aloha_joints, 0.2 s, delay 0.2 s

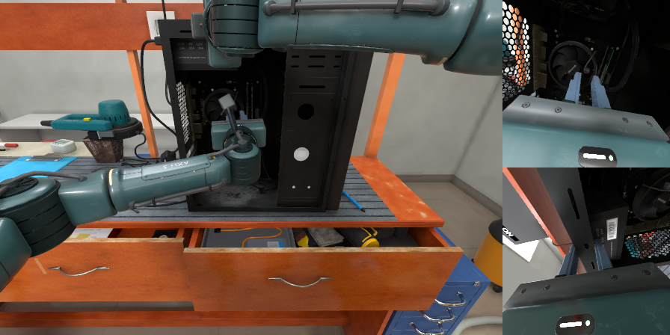R joints 126 9 -101 80 37 -51 -2, 631 73 1377, 96 29 0, 0 0 -100, 30. L joints 86 14 -86 83 -10 -75 -89, 691 39 1193, 99 11 11, 11 -99 2, 20. Torso joints 404. Base. Head 0 29. Camera 122 1 1359, 88 0 -48, 0 -100 0
[1.505, 0.250, -1.509, 1.444, -0.175, -1.302, -1.554, 0.18, 2.196, 0.159, -1.770, 1.400, 0.642, -0.895, -0.037, 0.27, 0.404, 0.000, 0.000, 0.000, 0.001, 0.498]

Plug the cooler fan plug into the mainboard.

[1.551, 0.249, -1.582, 1.404, -0.166, -1.268, -1.714, 0.18, 2.200, 0.165, -1.767, 1.407, 0.647, -0.897, -0.039, 0.00, 0.404, 0.000, 0.000, 0.000, 0.001, 0.497]
